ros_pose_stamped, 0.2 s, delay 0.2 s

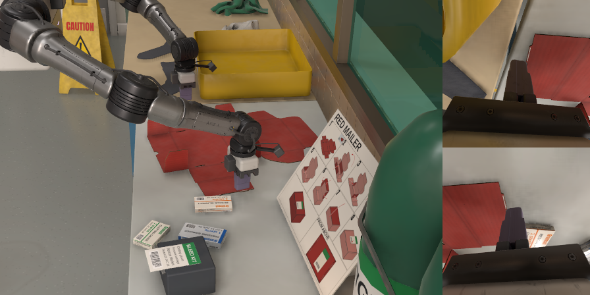R 602 -362 837, 0 0 -100, 30 -96 0, 0. L 469 205 837, 0 0 -100, 16 -99 0, 0. Camera 413 -1868 1827, 8 86 -50, 100 -8 1
right_pose: {position: {x: 0.6024, y: -0.3620, z: 0.8373}, orientation: {x: 0.989, y: 0.149, z: -0.001, w: 0.000}}
right_gripper: {position: 0.0000}
left_pose: {position: {x: 0.4690, y: 0.2052, z: 0.8366}, orientation: {x: -0.997, y: -0.080, z: -0.001, w: 0.001}}
left_gripper: {position: 0.0000}

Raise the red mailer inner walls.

right_pose: {position: {x: 0.6021, y: -0.3620, z: 0.8182}, orientation: {x: 0.989, y: 0.149, z: -0.001, w: 0.001}}
right_gripper: {position: 0.0004}
left_pose: {position: {x: 0.4695, y: 0.2043, z: 0.8176}, orientation: {x: -0.997, y: -0.080, z: -0.001, w: 0.001}}
left_gripper: {position: 0.0005}
